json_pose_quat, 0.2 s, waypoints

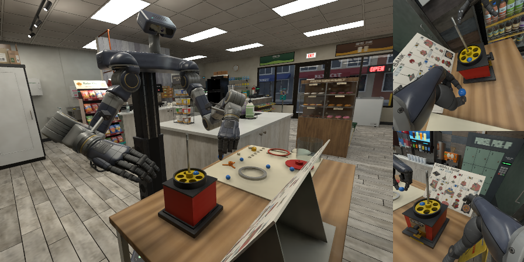R 455 -396 1091, 17 50 -85, 96 11 26, 96, tips 15 -33 110, 21 126 110, 4 127 112, -12 127 108, -30 122 87. L 519 -88 1068, -12 -6 -99, -46 89 0, 10, tips 16 -27 125, 16 -59 126, 7 -44 68, -10 -41 60, -22 -40 55. Base. Camera 895 -628 1314, -66 72 -22, 74 67 -4
{"right": {"position": [0.455, -0.396, 1.091], "rotation": [0.097, -0.618, -0.737, -0.256], "gripper": 0.096, "thumb": [0.015, -0.033, 0.110], "index": [0.021, 0.126, 0.110], "middle": [0.004, 0.127, 0.112], "ring": [-0.012, 0.127, 0.108], "little": [-0.030, 0.122, 0.087]}, "left": {"position": [0.519, -0.088, 1.068], "rotation": [0.064, 0.236, -0.970, 0.014], "gripper": 0.010, "thumb": [0.016, -0.027, 0.125], "index": [0.016, -0.059, 0.126], "middle": [0.007, -0.044, 0.068], "ring": [-0.010, -0.041, 0.060], "little": [-0.022, -0.040, 0.055]}, "base": [0.000, 0.000, 0.000]}

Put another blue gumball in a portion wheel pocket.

{"right": {"thumb": [0.015, -0.033, 0.109]}, "left": {"position": [0.525, -0.139, 1.078], "rotation": [0.066, 0.235, -0.970, 0.017], "gripper": 0.000, "thumb": [0.016, -0.036, 0.123], "index": [0.017, -0.050, 0.124], "middle": [0.007, -0.044, 0.066], "ring": [-0.010, -0.042, 0.058], "little": [-0.022, -0.041, 0.053]}}
